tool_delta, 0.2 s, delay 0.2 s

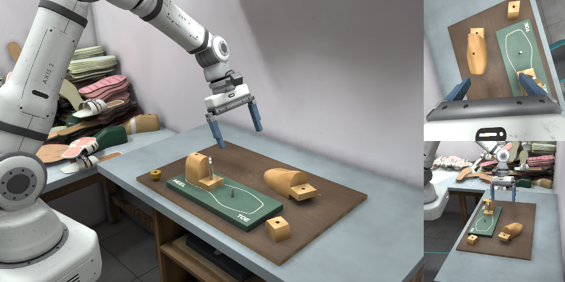R 59 412 980, 30 93 -22, -84 15 -52, 110. Camera 568, -1 40 92, 100 4 0

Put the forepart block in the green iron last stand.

R538432555483502516500
